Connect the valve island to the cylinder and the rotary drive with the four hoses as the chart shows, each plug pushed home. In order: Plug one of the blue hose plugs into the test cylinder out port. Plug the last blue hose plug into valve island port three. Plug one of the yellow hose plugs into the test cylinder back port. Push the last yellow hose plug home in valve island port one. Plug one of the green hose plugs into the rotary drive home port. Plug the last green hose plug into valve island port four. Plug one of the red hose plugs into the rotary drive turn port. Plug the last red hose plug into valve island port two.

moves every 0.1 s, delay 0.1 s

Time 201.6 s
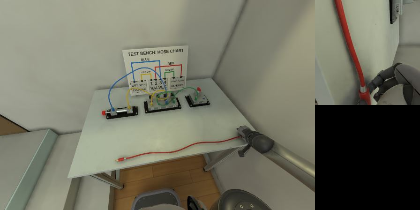C548 R621646321554584510481500598004t515526589i515548591m505537560r492534553e608573228

R499494501r500500498
R499490500m500500497r500500498
R499487500i500497498r500501498
R499489500
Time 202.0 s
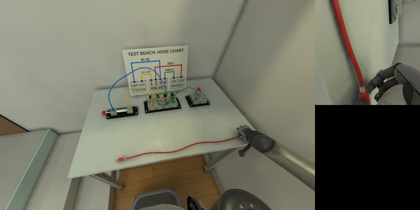C548 R621645321554584510481500598004t515526590i516548592m505537557r492534551e608572228

hold
hold
hold
R499499500
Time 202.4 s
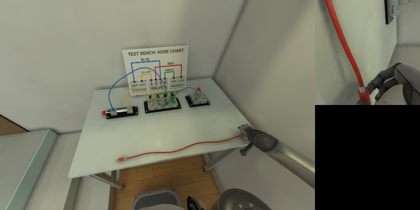C548 R621642321554584510481500598004t515526590i515548592m506537555r492535550e608572227

hold
R499495500t500505498i501495498
R499486501t501509496i502492495
R498474503501501501500t501511495i502490494m500501499r500501499
